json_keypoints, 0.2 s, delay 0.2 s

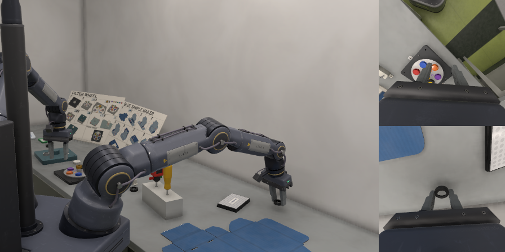R 624 -610 41, 23 -16 -96, 56 83 0, 34. L 538 316 112, 0 0 -100, -19 98 0, 51. Base. Camera -781 -694 651, 92 30 -24, 32 -95 4
{"right": {"points": [596.0, -591.3, 156.6, 608.4, -632.7, 41.4, 639.0, -587.7, 41.3]}, "left": {"points": [538.6, 315.9, 232.2, 531.2, 351.0, 112.2, 544.7, 280.8, 112.2]}, "base": [0.0, 0.0, 0.000]}

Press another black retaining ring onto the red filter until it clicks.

{"right": {"points": [564.5, -531.2, 222.3, 589.9, -562.0, 107.0, 602.7, -520.0, 107.0]}, "left": {"points": [538.3, 316.2, 232.3, 531.0, 351.1, 112.3, 544.5, 281.0, 112.3]}, "base": [0.0, -0.1, 0.000]}
